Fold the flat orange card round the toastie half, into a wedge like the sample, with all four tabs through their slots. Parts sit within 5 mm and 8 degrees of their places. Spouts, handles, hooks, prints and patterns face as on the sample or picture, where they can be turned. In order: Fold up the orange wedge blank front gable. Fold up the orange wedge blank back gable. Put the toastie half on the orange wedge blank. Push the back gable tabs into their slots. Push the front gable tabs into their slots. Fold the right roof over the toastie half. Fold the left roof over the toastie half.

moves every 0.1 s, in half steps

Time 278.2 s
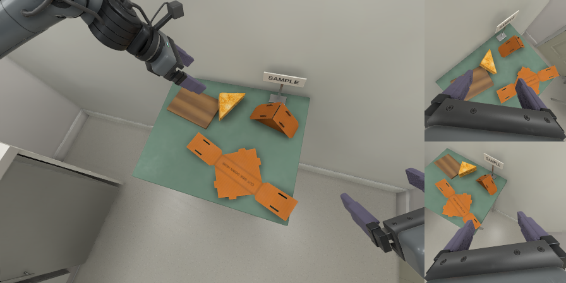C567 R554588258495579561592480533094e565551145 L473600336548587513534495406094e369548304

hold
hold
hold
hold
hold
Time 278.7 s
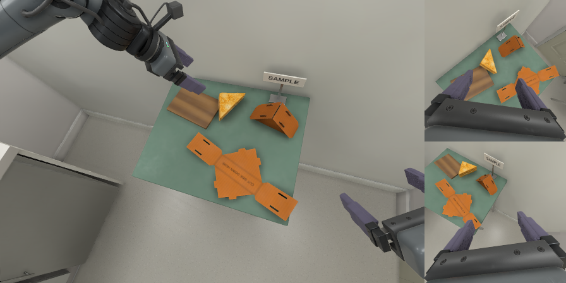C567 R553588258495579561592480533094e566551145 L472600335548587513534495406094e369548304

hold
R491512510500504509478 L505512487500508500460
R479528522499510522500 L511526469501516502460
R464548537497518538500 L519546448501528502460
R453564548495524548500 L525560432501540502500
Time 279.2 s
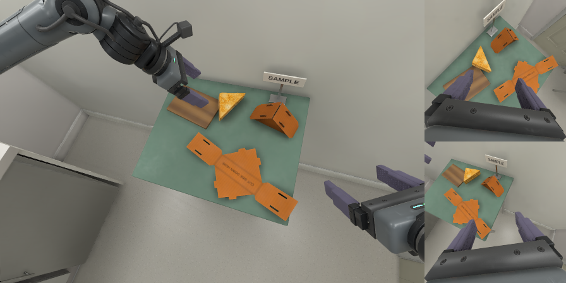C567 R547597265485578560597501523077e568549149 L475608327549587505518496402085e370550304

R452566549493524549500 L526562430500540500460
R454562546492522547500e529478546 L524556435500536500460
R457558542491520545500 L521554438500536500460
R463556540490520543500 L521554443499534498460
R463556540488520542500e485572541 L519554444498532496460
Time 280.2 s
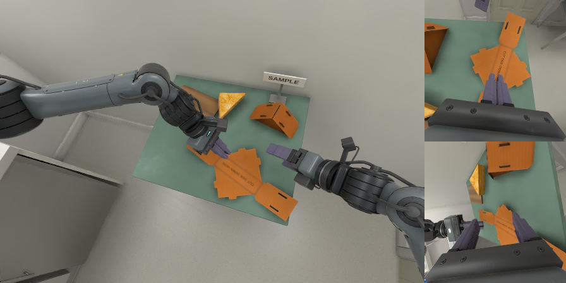C567 R523635289441561553556578473072e563575178 L488644291546583469446498416005e386565297

R475552524481512532500 L512554462499528494500
R488534512488506518500 L507532480500516496500
R496514506 L503514492
R498504501498500501500
L500498500500500500500
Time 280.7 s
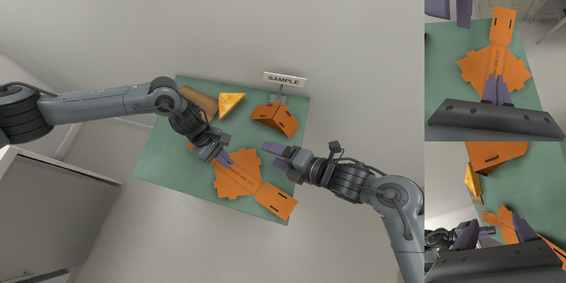C567 R520641292436557551545582464072e558581185 L489650287545582464437500422005e391567295

hold
R500504500 L502502499
R493520505 L505514496
R486536508 L509528492
R483544512 L512540488
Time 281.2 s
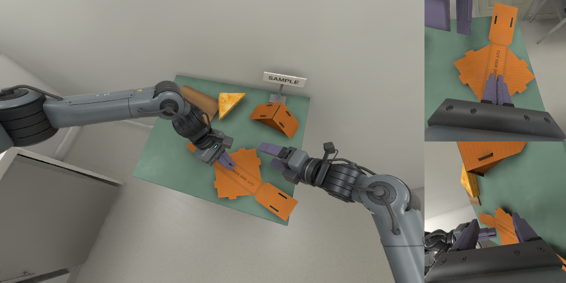C567 R518645293436558551545582464072e556583187 L490653286545582464437500422005e393569294

R482542514 L512544488
R482532514 L507538495
R482518514 L502526499
R479504516 L500512500
R475492513 L500512500
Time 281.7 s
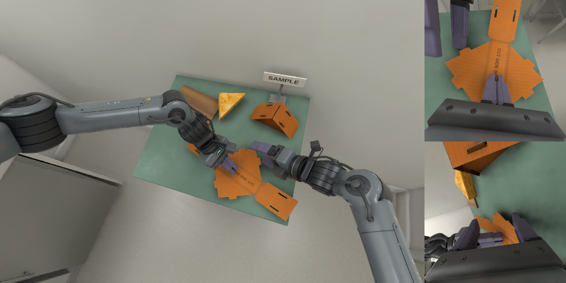C567 R513652297436557551545582464072e552586192 L492660285545582464437500422005e397571291

R475478498
R471468484
R468470472
R469474468e496504460
R472482466
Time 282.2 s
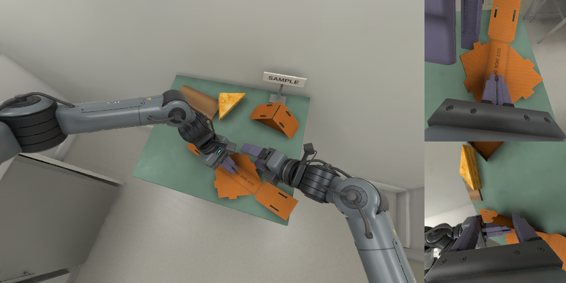C567 R506645293436558551545582464072e552586185 L492660285545582463437500422005e397571291

R477490471
R484494479
R498496486
R518494481
R529490470
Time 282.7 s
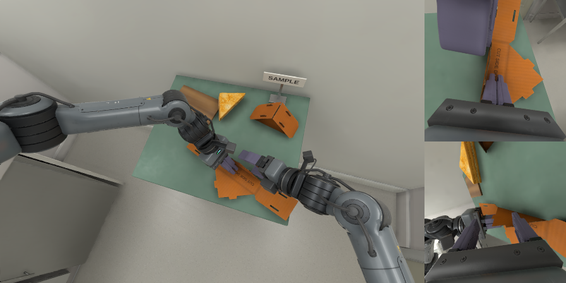C567 R505643286436558551545582464072e553585179 L492660285545582463437500422005e397571291

R517492453
R493496438
R464500426
R444506422
R438516422
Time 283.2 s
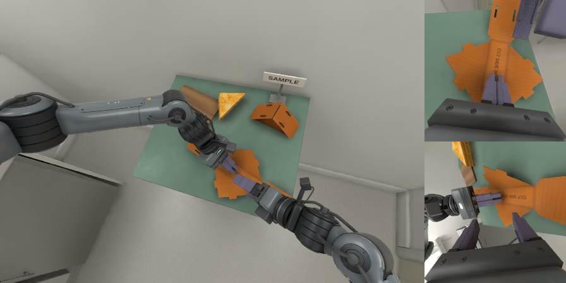C567 R497643267436558551545582464072e554580163 L492660285545582464437500422005e397571291

R444526435
R456538458
R466542482
R472532501e470526502
R479518516500502500500
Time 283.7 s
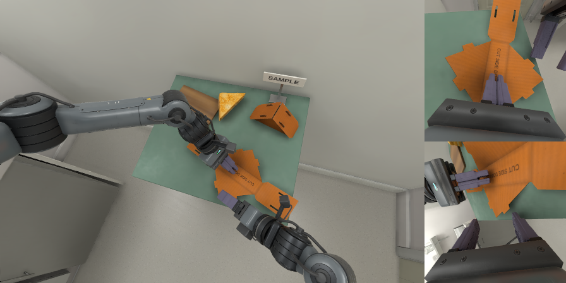C567 R486652261436557551545582464072e547584157 L492660285545582464437500422005e397571291

R481502521
R488488523
R500474526
R512466532
R522468536
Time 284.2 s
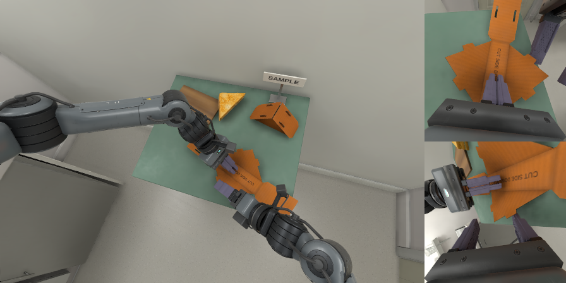C567 R486647268437558551545582464072e546586161 L492660285545582464437500422005e397571291

R527474536
R528484534
R522492525
R517496514
R515496500
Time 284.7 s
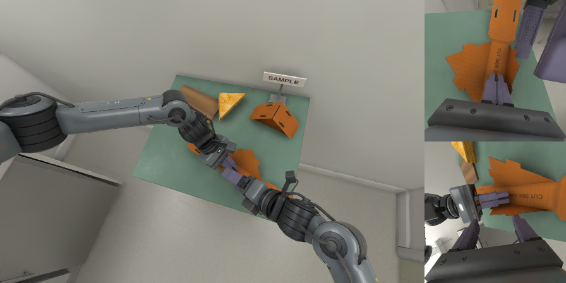C567 R491644274436557551545582464072e549586167 L492660285545582464437500422005e397571291

R524492481
R531490467
R529492470
R515494480
R505498491
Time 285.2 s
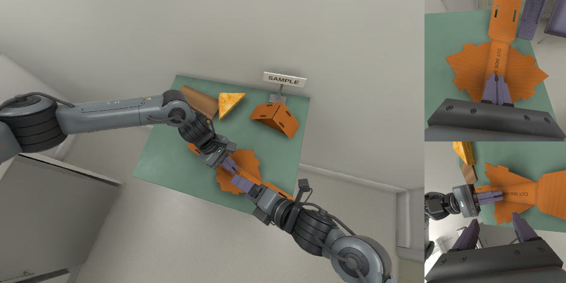C567 R497642268436558552545582464072e553580162 L492660285545582464437500422005e397571291

R501500497
hold
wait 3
R501502497
hold
hold
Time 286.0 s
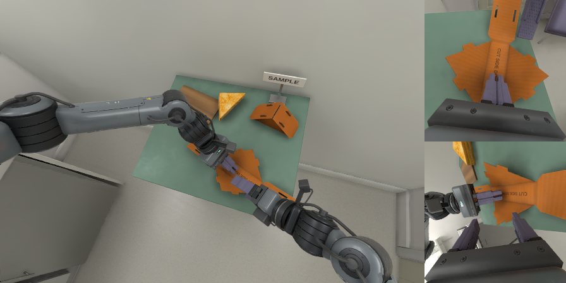C567 R498642268436557552545582464072e553580162 L492660285545582464437500422005e397571291

R503484501499500498522 L490500502
R504466509500502496500 L482484510
R501448532500506489500 L476456519
R498438555499510483500 L467432525502500499540
R494444581500514476500e492528562 L464420522503502497540
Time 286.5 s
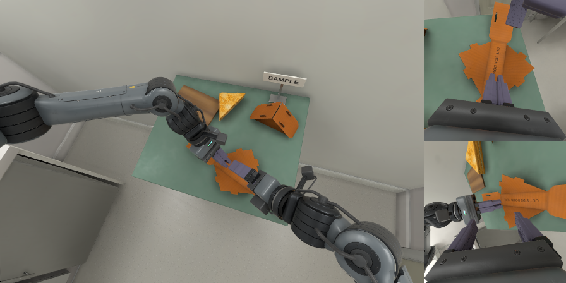C567 R498630277446564555551577461090e556580166 L486649289545582465437501422005e389567295

R488460599499516472500 L465416511504502494540
R484476609498518470500 L462416499508502492540e427480512
R481488613499518468500 L459420491512504488540
R479498612498518466500 L452428479513506486540
R479506612496518467500 L444434472513504486540
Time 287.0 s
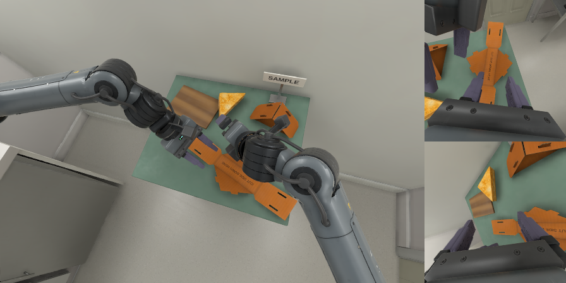C567 R494625305474575560563561452094e546590196 L476629288552581471436514425049e368561298

R479512612497518468500 L439440465513504486540
R480520609497518468500 L434448459514506487531
R480530605496520467500 L433456455514504487500
R478536601496518467500 L433462455514504487500
R482544584496516471500 L435470456512504488500
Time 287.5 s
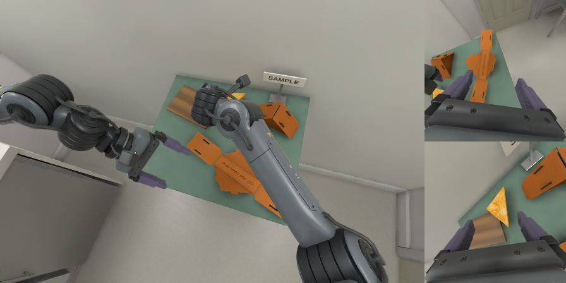C567 R487631335508580559569538439094e531587229 L458615277561577480436532430094e341556292

R490548568498514475500 L444478461511504491500
R496540541499510483500 L464486472508502494500
R500524520499506492500 L480492485505502496500
R502514506498502496500
hold
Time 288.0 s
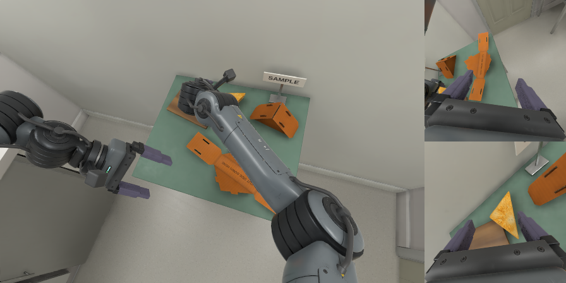C567 R486639346524579556569527433094e523580242 L448611270564575484437541434094e329552285

hold
R502502499
R502504499
R503512503
R506524508
R508538514502502499500
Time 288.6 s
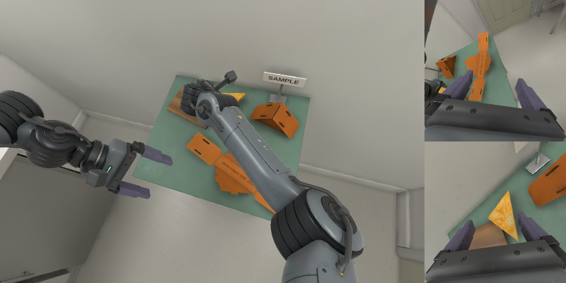C567 R487642346524579556569527432094e522580243 L448611270564575484437541434094e329552285

R509550516
R506552515
R506548513
R504536509
R502522506
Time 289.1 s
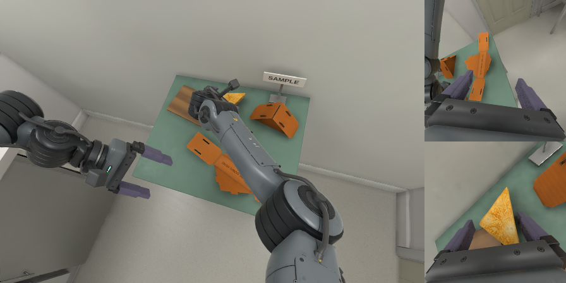C567 R488654350525578557568527432094e516579246 L448611270564575484437541434094e329552285

R503510503
hold
R500500500
R498500501501500502494
hold
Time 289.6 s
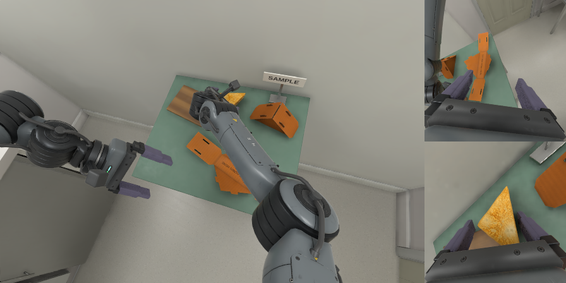C567 R489656351525578557568527432094e515579246 L448611270564575484437541434094e329552285

hold
hold
hold
R502500499499500498494
hold
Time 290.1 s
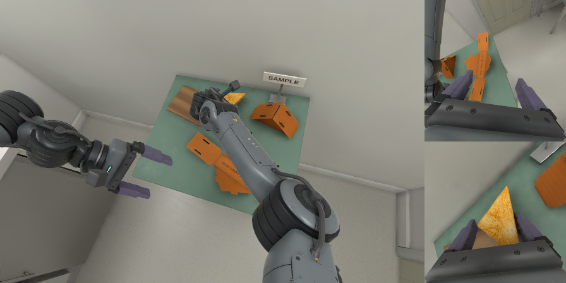C567 R489656351525578557568528432082e515579246 L448611270564575484437541434094e329552285

R500500500500500500494
hold
R500500500500500500496
hold
hold
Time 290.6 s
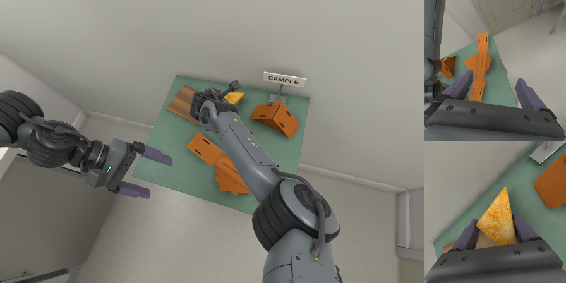C567 R489656351525578557568527432072e515579246 L448611270564575484437541434094e329552285

hold
R498500501
hold
R498500501
hold
hold
